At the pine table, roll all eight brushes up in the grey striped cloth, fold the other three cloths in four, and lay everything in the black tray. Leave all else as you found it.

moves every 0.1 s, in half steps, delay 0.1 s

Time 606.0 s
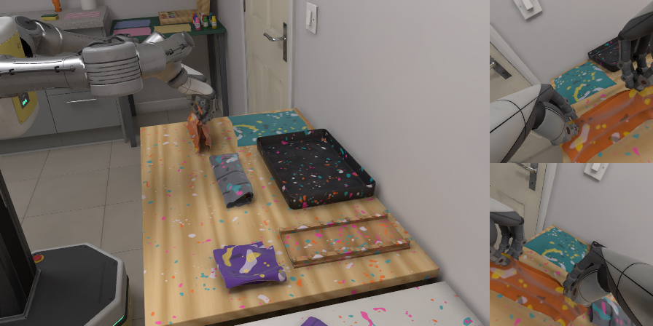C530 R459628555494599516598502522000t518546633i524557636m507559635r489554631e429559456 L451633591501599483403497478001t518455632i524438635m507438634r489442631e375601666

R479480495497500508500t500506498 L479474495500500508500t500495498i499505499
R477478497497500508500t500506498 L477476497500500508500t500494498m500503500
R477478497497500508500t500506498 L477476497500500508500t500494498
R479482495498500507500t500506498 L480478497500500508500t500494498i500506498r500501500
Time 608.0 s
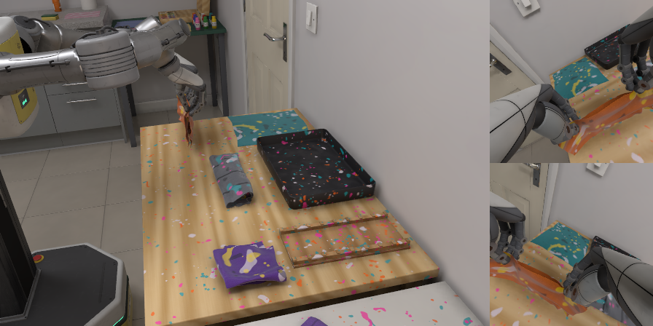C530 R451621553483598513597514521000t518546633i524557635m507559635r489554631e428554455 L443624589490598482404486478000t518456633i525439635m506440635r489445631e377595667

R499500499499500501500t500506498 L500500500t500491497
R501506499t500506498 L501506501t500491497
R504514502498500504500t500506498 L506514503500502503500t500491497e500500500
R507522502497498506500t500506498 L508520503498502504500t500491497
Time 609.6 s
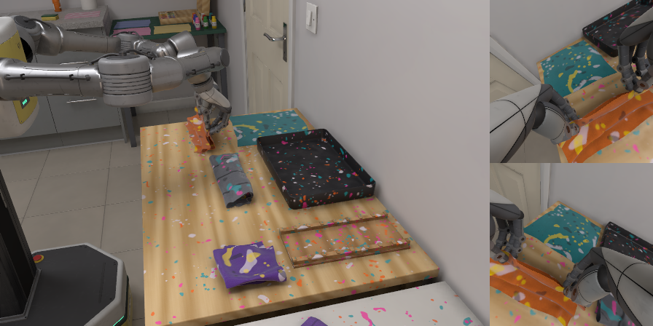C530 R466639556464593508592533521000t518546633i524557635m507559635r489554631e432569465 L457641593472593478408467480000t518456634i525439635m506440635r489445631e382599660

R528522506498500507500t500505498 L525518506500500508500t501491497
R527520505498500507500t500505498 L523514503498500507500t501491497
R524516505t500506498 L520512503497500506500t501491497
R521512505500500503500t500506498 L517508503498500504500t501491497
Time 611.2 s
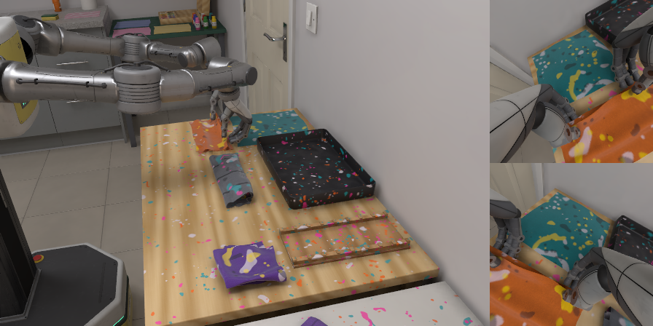C530 R479648559454589505588544520010t516538634i525564636m507563635r489563631e433577478 L468648595461589476412456481011t516463634i525436635m506435635r489436631e389598652

R500494500t500499500i500501500m500501500r500502500 L500494500t500502500i500498500m500498500r500498500
R499494501t499496500i500503500m500504500r500504500 L500494500t499505500i500495500m500495500r500495500
R500490500500500497500t500499500m500501500r500501500 L501490501500500497500t500502500i500498500m500498500r500498500
R503482500502500496500t499495500i500505500m500505500r500505500 L503482500502500496500t499505500i500495500m500495500r500495500
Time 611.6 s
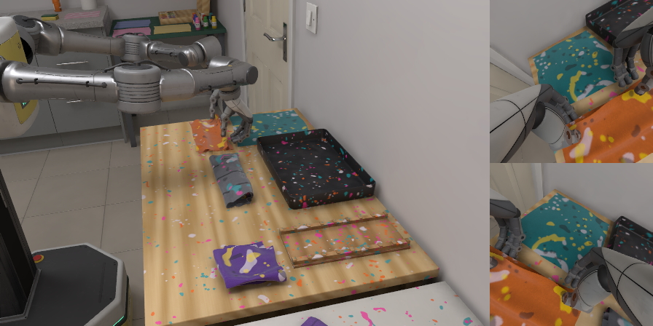C530 R479647559454589505588544520017t516534634i525567636m507567636r489568631e433577478 L469647595461589476412456481020t516467634i525431635m506431635r489431631e390598651

R503474500502500493500t500499500i500502500m500501500r500501500 L504474502502500493500t500502500i500498500m500498500r500498500
R503468500503500489500t499496500i500504500m500504500r500504500 L506468500503500489500t499505500i500495500m500496500r500495500
R501468501503500489500t500499500i500501500m500501500r500501500 L506468500502500487500t500502500i500498500m500498500r500498500
R500472500502500490500t499495500i500504500m500505500r500505500 L501472499502500490500t499504500i500496500m500496500r500496500
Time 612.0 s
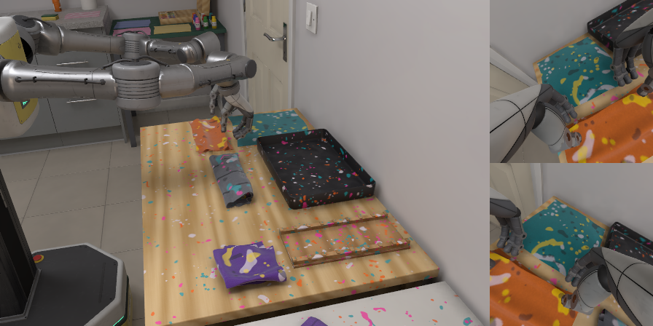C530 R481643560459591506590539520024t515531634i525571636m507571636r489572631e433574477 L470643596466591477410461480028t515471634i525427635m506427635r489427631e389596652

R501482499502500493500t499495500i500504500m500504500r500504500 L500482500502500493500
hold
hold
hold
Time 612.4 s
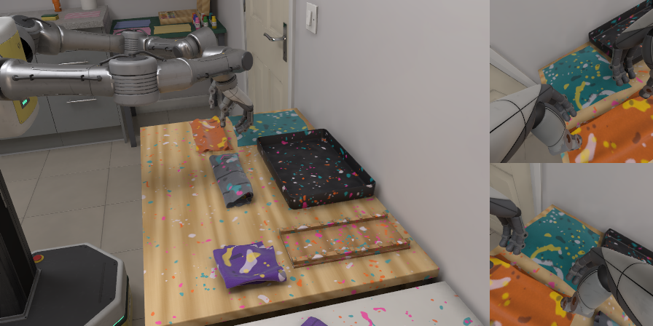C530 R482639560464593508592534521034t514525634i525576636m507576636r489577631e433571475 L471639596471593478408467480035t514475634i525423635m506423635r489423631e389595654

R497498500
R497496497t500499500i500502500m500502500r500502500 Lt500502500i500499500m500499500r500498500
R497492491500500497500 L496496498500504500500
R499484479500500494500t500499500 L496494496501510499500t500503500i500497500m500497500r500497500e504490499
R501478469499500493500t500498500i500502500m500502500r500502500 L493490493502516496500
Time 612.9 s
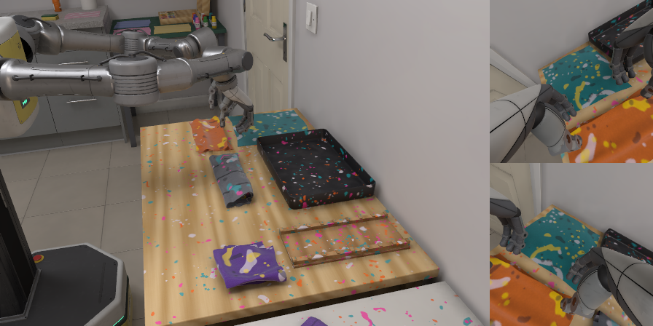C530 R482639559464593508592534521037t514524634i525578636m507578636r489578631e433571474 L471639596471593478408466481037t514476634i525423635m506422635r489421631e389595654

R502474459499500490500t500498500 L490488490502520493500t500503500i500497500m500497500r500498500
R502470453499500487500t500497500i500502500m500503500r500502500 L487488490502524493500r500498500
R501466449499500487500m500501500 L486488488502530493500t500503500i500498500m500498500r500498500
R503466448497500489500t500497500i500503500m500503500r500503500 L488486487503532492500i500498500m500498500r500498500
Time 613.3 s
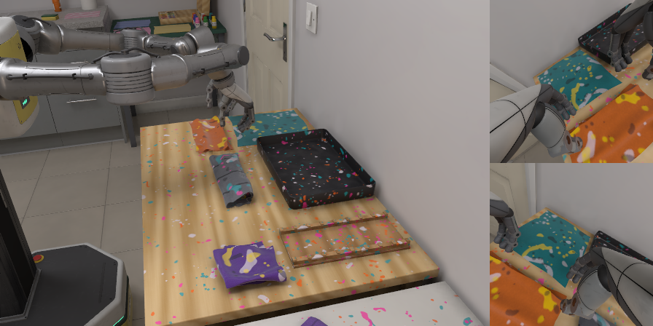C530 R483634551471595507594527521041t514522634i525580636m507580636r489580632e432567465 L470637595472594484405470494043t514479634i525419635m506419635r489419631e388594655

R504470449497498489500i500502500m499501500r500502500 L488486487503534492500t500503500i500497500m500497500r500497500
R504474452499498490500t500497500i500503500m499503500r500503500 L486486486503536492500m500497500
R501478455500500492500i500501500r500501500 L485488487502536493500t500503500i500498500r500497500
R501480458500500492500t500498500i500502500m500502500r500502500 L485490487500534492500t500503500i500497500m500498500
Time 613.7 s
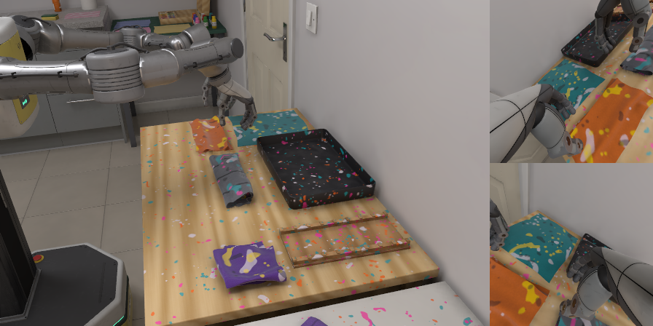C530 R484628541479598506596519521047t513519634i525582636m506582636r489583632e429562455 L467635592474596493405476517049t513482634i525416635m506416635r489416631e387592657

R499482459499500493500t500498500m500502500 L486492486500534492500m500498500r500498500
R501484458499500493500i500502500r500502500 L488494487499532493500t500503500i500497500m500497500r500497500
R502484456499500493500t500498500i500502500m500502500r500502500 L489494488499530493500
R502486456499498493500 L489498488499530493500t500503500i500497500m500497500r500497500
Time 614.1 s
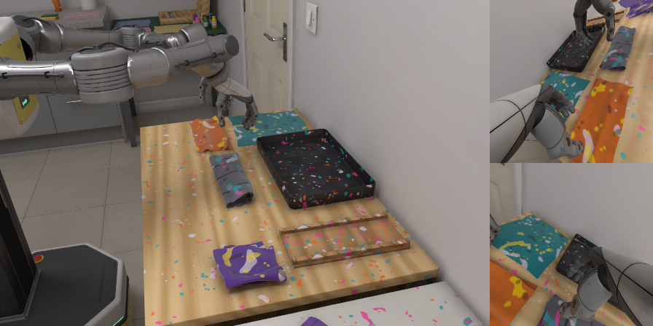C530 R485624532485599506597513521051t513517634i525584636m506585636r489585631e426560447 L465633589479598499411481541055t513485634i525414635m506414635r489413631e386592658

R501486458500500494500t500498500i500502500r500502500 L489500486496530493500
R499486459500500494500 L489502486496530493500t500503500i500497500m500497500r500498500
R501486460500500494500m500501500 L489504486496532493500r500498500
R499488465500500494500r500501500 L489504483496534493500t500503500i500498500m500498500r500497500
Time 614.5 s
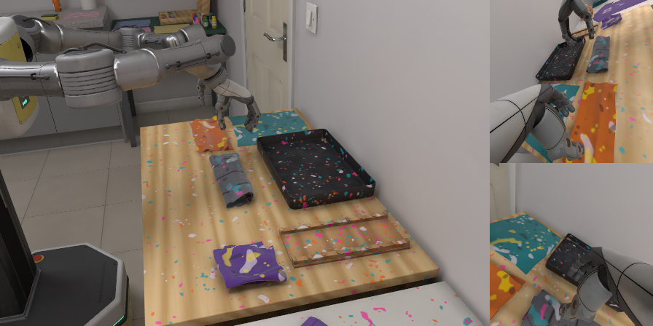C530 R487622522490599506597509521055t513515634i525586636m506586636r489587631e422558439 L463634587485599502421487560061t512488634i525411635m506411635r489410631e385593659

R499490467500500494500t500499500i500501500m500502500r500501500 L489506483496534493500i500498500m500498500
R499490473499500496500r500501500 L492506483496532493500t500502500i500497500m500497500r500497500
R500492480t500498500i500502500m500502500r500502500 L492506483494532494500t500502500
R500494486500500497500 L490508484496532496500t500503500i500498500m500498500r500498500
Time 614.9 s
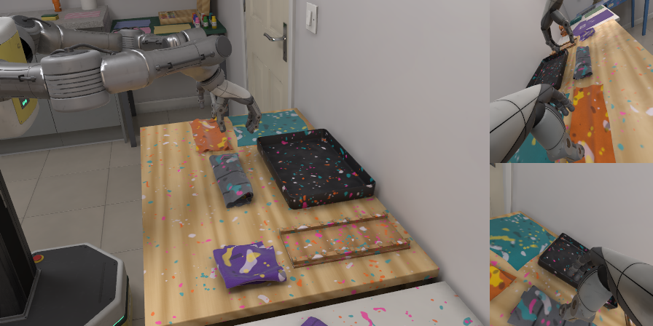C530 R487620515494600506598505521057t513515634i525587636m506588636r489588631e418557434 L462635583491600502438492578066t512490634i525408635m506408635r489407631e385595658

R499496493r500501500 L490510484497530494500i500498500m500498500r500498500
L490510484497528494500t500503500i500498500m500498500r500497500
L492510486496524496500t500503500i500497500m500497500r500497500
L495510489496522496500
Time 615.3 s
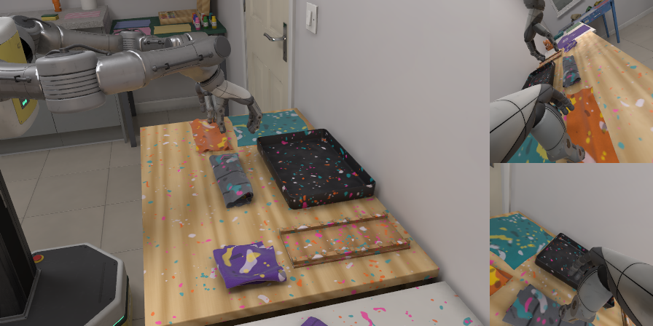C530 R487619513495600506598504521059t512513634i525589636m506589636r489589631e417557432 L461637579495600502457496590071t511493634i525405635m507405635r489405631e386596657

L496510490496518496500t500503500i500497500m500497500r500498500
L496510493497514497500r500498500
L496514493499512499500e507500490
Re504496507 L497516494499510499500e506504489
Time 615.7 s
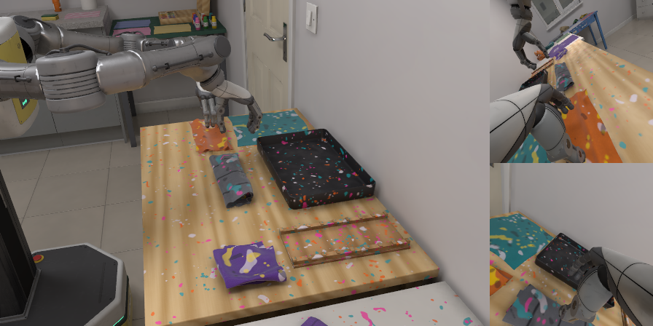C530 R488619513495600506598504521059t512513634i525589636m506589636r489589631e417557432 L460640577498600499469500595078t511496634i525402635m507402635r488402631e387598655

L497520497499506499500
L497524497499506501500
L497524497499506501500
L497522497500504500500
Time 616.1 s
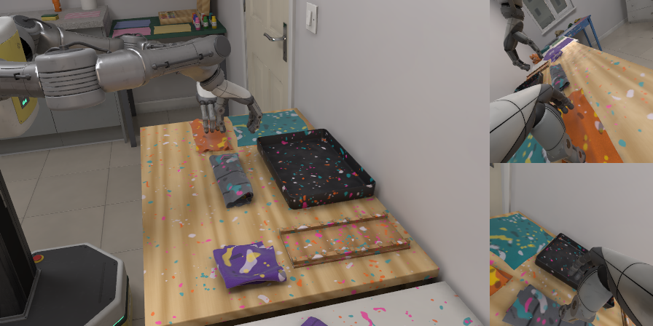C530 R487619513495600506598504521059t512513634i525589636m506589636r489589631e417556432 L460645576498600499475501597078t511496634i525402635m507402635r488401631e387600653

L497520497499504499500
L497514500
L499508501
hold
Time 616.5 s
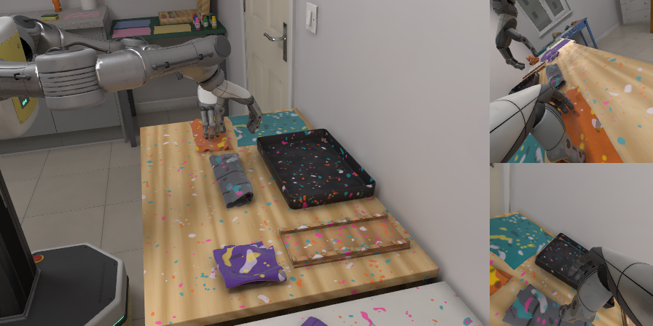C530 R488619513495600506598504521059t512513634i525589636m506589636r489589631e417556432 L460649575498600498478502598078t511496634i525402635m507402635r488401631e387602652

hold
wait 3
R497498503 L497498503
hold
hold
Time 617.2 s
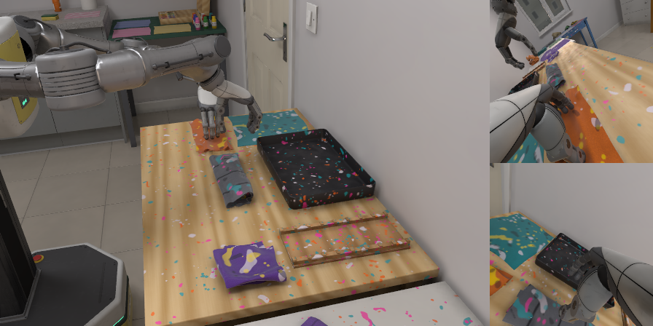C530 R487619513495600506598504521059t512513634i525589636m506589636r489589631e417556432 L460650575498600498478502598078t511496634i525402635m507402635r488401631e387602652

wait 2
L497500500
L497502500
hold
L499502501
L499502501
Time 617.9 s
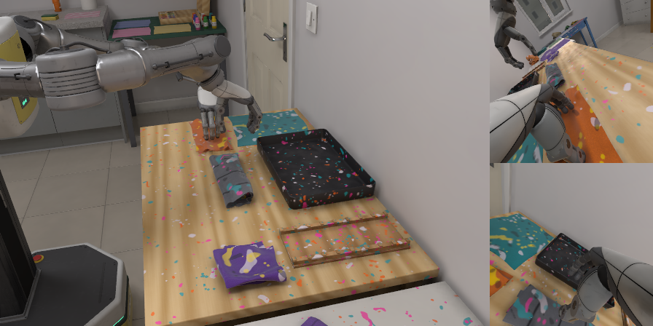C530 R487619514495600506598504521059t512513634i525589636m506589636r489589631e417556432 L460650575498600498478502598078t511496634i525402635m507402635r488401631e387603652

L497502500
L497502500
hold
L499500501
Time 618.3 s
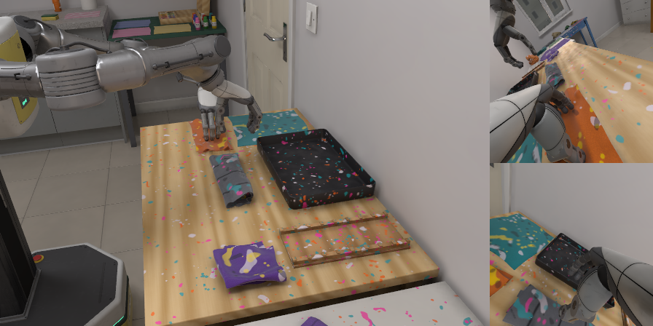C530 R487619514495600506598504521059t512513634i525589636m506589636r489589631e417556432 L460651575498600498478502598078t511497634i525402635m507402635r488401631e387603652

L499500501
hold
Lm500499500
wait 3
L497502500
hold
hold
L497504503
hold
L497502503500502500500i500501500m500501500r500502500
Lt500494500i499504500m500502500r500506500
L496504504500500500500t500489500i499507500m500504500
